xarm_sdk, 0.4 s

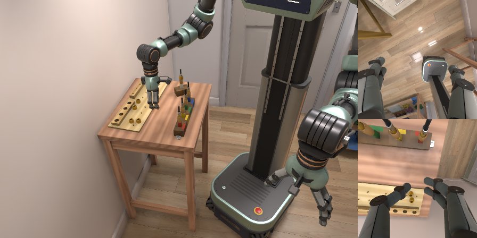R 394 -349 149, 3 4 -100, 79 62 4, 26, tips 0 -22 145, 12 21 146, -12 21 147. L 524 334 253, 0 0 -100, 0 -100 0, 126, tips 0 75 145, 12 -74 147, -12 -74 147. Base. Camera 972 410 850, -52 -56 -65, -69 72 -6
right.set_servo_cartesian([394.3, -348.6, 148.5, 177.5, -0.7, 128.2])
right.set_gripper_position(176)
right.move_thumb(0.0, -22.1, 145.4)
right.move_index(11.5, 21.1, 146.2)
right.move_middle(-11.5, 21.1, 146.8)
left.set_servo_cartesian([524.5, 333.7, 253.2, 180.0, 0.1, 0.0])
left.set_gripper_position(850)
left.move_thumb(0.0, 75.1, 145.4)
left.move_index(11.5, -74.1, 146.5)
left.move_middle(-11.5, -74.1, 146.5)
base.move(0.0, 0.0, 0.0)

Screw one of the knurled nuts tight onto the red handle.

right.set_servo_cartesian([432.2, -424.7, 100.8, 177.7, -0.1, 110.9])
right.set_gripper_position(175)
right.move_thumb(0.0, -22.2, 145.4)
right.move_index(11.5, 21.2, 146.2)
right.move_middle(-11.5, 21.2, 146.7)
left.set_servo_cartesian([524.3, 334.5, 252.9, 179.9, 0.1, 0.0])
base.move(0.0, -0.1, 0.0)
